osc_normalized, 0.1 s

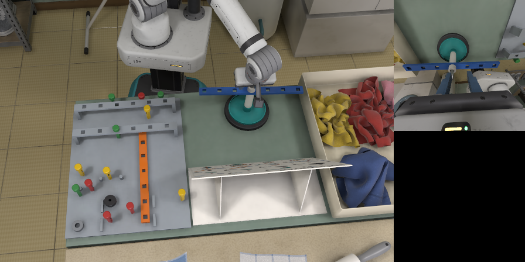R 403 383 216, -36 -9 -93, 23 -97 1, 37. Camera 1157 313 1208, -50 -6 -87, -13 99 1

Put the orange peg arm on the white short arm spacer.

[0.081, -0.103, -0.055, 0.005, -0.043, -0.001, 0.26]
